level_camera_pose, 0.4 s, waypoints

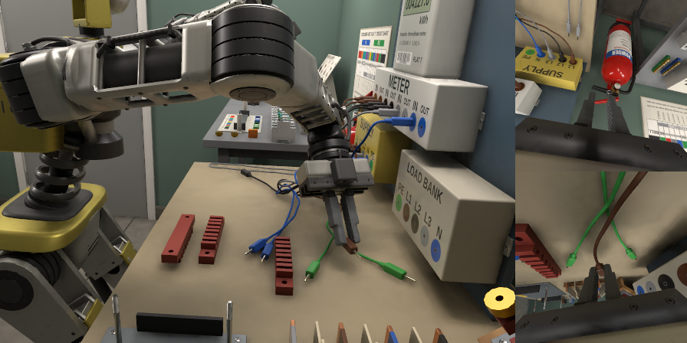R 149 284 540, 16 76 -63, 97 0 25, 12. L 130 68 1097, 64 77 -2, 4 0 100, 21. Base. Camera 334, 1 32 95, 100 -4 0
R537571385516576437597500525012 L532517524564577498504500600021 B500500500

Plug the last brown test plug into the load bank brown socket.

R535559387545576453572500569000
